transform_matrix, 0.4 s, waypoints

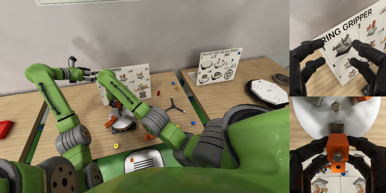R 472 97 151, 0 0 -100, -1 100 0, 22, tips 18 -18 145, 18 19 145, -18 19 145, -18 -19 145. L 638 228 300, 61 -47 -65, -61 -79 0, 45, tips 18 31 147, 18 -31 147, -18 -31 147, -18 31 147. Base. Camera 103 -13 742, 55 -12 -83, -21 -98 0
right matrix: -1.000 -0.014 -0.004 0.472 -0.014 1.000 0.003 0.097 0.004 0.003 -1.000 0.151; gripper: 0.022; thumb: 0.018 -0.018 0.145; index: 0.018 0.019 0.145; middle: -0.018 0.019 0.145; ring: -0.018 -0.019 0.145
left matrix: 0.513 -0.608 0.606 0.638 -0.392 -0.794 -0.465 0.228 0.764 0.001 -0.645 0.300; gripper: 0.045; thumb: 0.018 0.031 0.147; index: 0.018 -0.031 0.147; middle: -0.018 -0.031 0.147; ring: -0.018 0.031 0.147
base: 0.000 0.000 0.000

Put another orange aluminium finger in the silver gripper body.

right matrix: -1.000 -0.015 -0.003 0.470 -0.015 1.000 0.003 0.096 0.003 0.004 -1.000 0.149; gripper: 0.007; thumb: 0.018 0.004 0.135; index: 0.018 -0.013 0.129; middle: -0.018 -0.013 0.129; ring: -0.018 0.013 0.129
left matrix: 0.512 -0.608 0.606 0.638 -0.393 -0.794 -0.464 0.228 0.764 0.000 -0.646 0.301; gripper: 0.046; thumb: 0.018 0.032 0.147
